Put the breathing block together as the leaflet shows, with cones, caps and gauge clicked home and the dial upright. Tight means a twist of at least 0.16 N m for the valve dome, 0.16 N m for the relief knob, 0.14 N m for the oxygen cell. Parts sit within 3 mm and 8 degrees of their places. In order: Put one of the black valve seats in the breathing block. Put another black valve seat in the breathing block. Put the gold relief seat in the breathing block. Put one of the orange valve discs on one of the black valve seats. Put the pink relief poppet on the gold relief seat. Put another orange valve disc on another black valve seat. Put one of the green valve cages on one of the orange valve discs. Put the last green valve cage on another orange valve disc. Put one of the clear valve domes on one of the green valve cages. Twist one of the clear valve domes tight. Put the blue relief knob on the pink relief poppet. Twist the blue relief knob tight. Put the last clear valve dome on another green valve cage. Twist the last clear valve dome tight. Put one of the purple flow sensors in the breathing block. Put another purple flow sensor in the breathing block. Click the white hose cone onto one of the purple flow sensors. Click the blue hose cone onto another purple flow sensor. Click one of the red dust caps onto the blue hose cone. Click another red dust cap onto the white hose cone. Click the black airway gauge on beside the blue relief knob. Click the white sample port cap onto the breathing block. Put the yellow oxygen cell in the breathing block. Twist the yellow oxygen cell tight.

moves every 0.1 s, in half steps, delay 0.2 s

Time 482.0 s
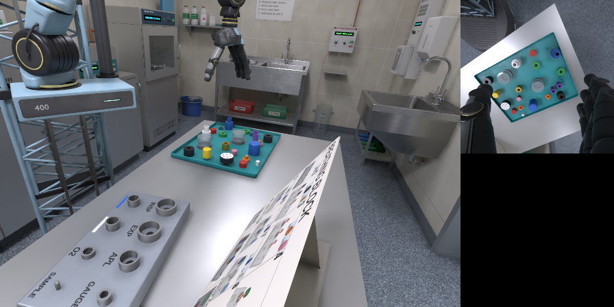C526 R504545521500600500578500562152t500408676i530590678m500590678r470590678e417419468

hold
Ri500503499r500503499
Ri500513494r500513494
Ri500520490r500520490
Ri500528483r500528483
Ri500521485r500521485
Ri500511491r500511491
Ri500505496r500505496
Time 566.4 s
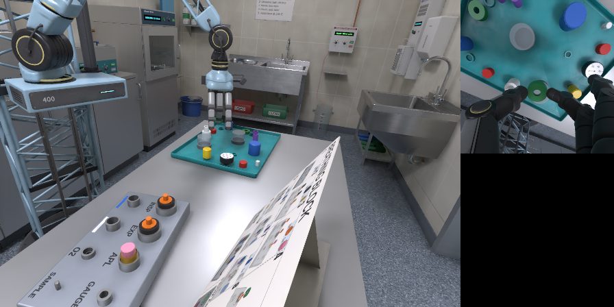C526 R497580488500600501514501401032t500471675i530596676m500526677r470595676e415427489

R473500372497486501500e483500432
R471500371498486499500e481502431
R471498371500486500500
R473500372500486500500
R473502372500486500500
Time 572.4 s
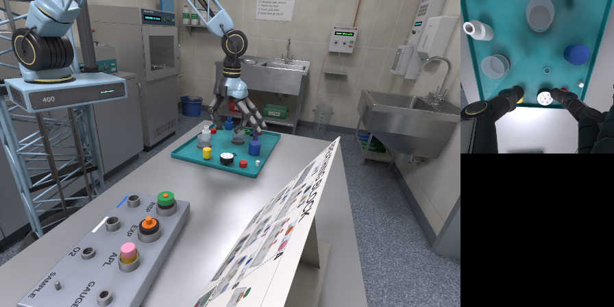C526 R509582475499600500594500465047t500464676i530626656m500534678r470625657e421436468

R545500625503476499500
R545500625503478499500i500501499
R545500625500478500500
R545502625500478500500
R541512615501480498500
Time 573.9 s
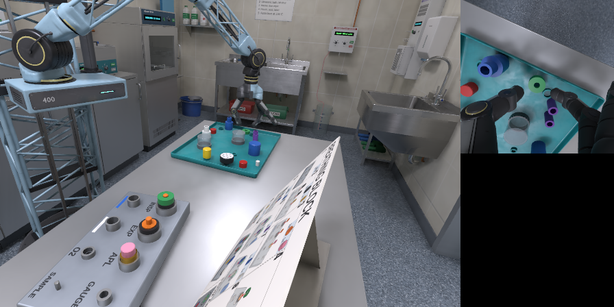C526 R530598533500600500600500501047t500464676i530623658m500534678r470625657e445458495

R499514497
R498524499
R498532499t500501500m500499500
R500532500t500505500m500496500
R500524500t500508500m500492500
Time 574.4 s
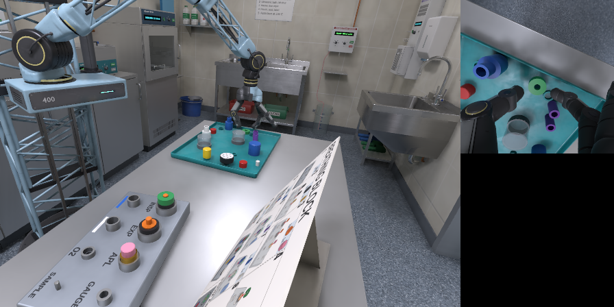C526 R530601533500600500600500501047t500464676i530623658m500534678r470625657e446460495

R500514500t500510500m500490500
R498508499t500502500i500501499m500497500r500499501
Rt500505499i500498502m500492498r500496503
R498504499t500508497i500494505m500486495r500492506
R500504500t500509497i500491507m500485495r500493506
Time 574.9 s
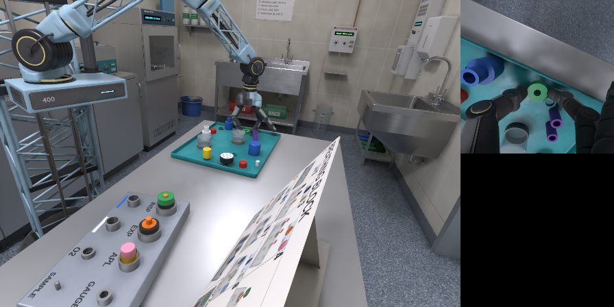C526 R530606533500600500600500501034t500470676i530623659m500528678r470625657e448463496

Rt500510497i500491507m500485495r500492506
Ri500494504m500485496r500492506
Ri500497502r500492506
R501500498r500492505
R501490498r500492505
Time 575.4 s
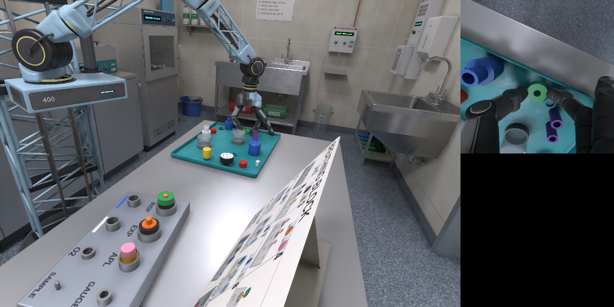C526 R530606533500600500600500501031t500471675i530608670m500526677r470612667e448463496

R499476497500502500500r500493504
R497446497r500493504
R496420490
R488404467i500502498r500495502
R478408439
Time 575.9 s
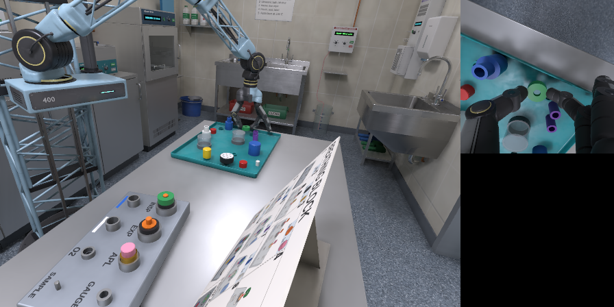C526 R529599532500600500600500501031t500471675i530606672m500526677r470601674e446460495

R469426407r500497501
R461450386r500497501
R457476376
R457492374
R458500376e465478433
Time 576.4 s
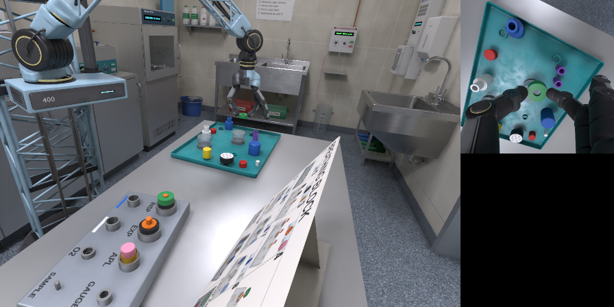C526 R522580512500600500600500501031t500471675i530602674m500526677r470596676e434444485

R458500376
R457500376
R457500376
R457500376
R457498376
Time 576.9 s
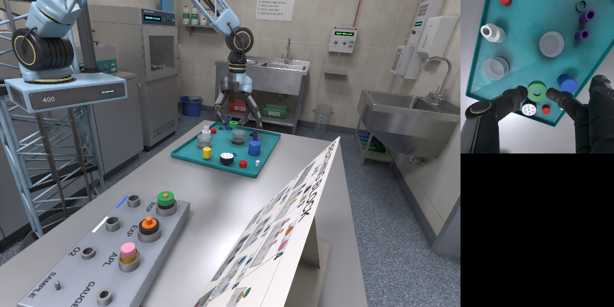C526 R512580480500600500600500501031t500471675i530602674m500526677r470595676e423437468

R457498376
R458500376
R458502376499500502500
R456500378
R456500378
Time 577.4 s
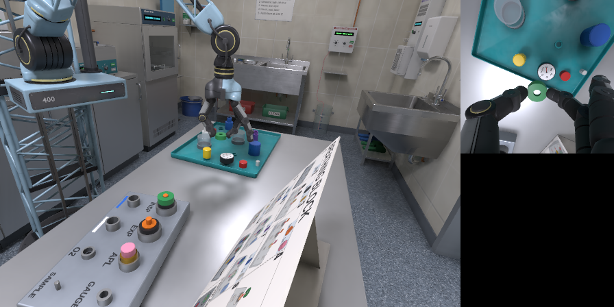C526 R502580451500600500600500501031t500471675i530602674m500526677r470595676e414435454

R457500376e464506442
R457500376
R457500376
R458500376
R458500376
